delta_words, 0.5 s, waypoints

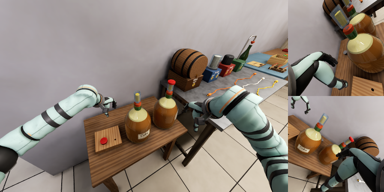R 197 345 276, 0 100 0, -17 0 99, 81, tips 13 -10 103, 18 89 104, 3 90 105. L -178 436 403, 0 100 0, -32 0 -95, 55, tips 13 -6 105, 18 -73 105, 4 -74 105. Base. Camera 1386, 1 63 78, 100 -2 0

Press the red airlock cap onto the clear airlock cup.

R right 0 L left 79 down 176 near 44 tipaway 0 open 3t500501500i500498500m500500500 B500500500
